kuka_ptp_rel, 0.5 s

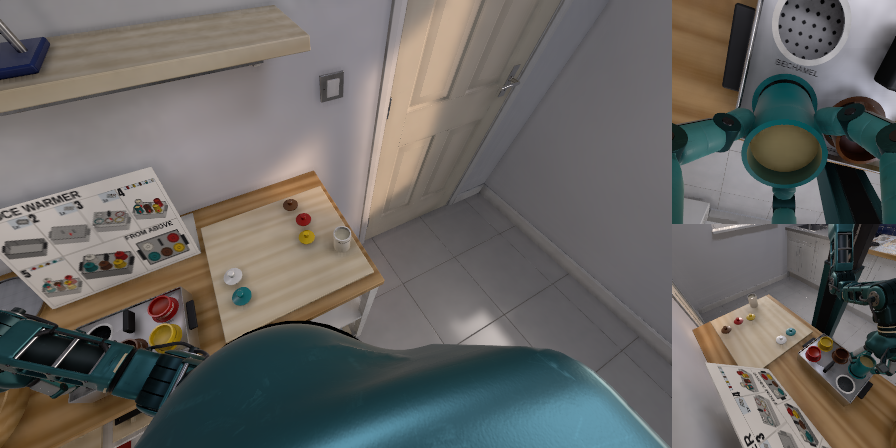R joints -52 40 80 16 -82 159, 402 455 988, 1 1 -100, -24 -97 -1, 49, tips 0 -32 152, 29 17 152, -28 16 152. Torso joints 722. Base. Camera 95 -32 1606, 52 -26 -82, -45 -89 0

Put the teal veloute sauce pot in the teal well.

PTP_REL {A1 -0.20, A2 -2.55, A3 -5.04, A4 -0.11, A5 7.22, A6 -2.07}
GRIP(33.9)
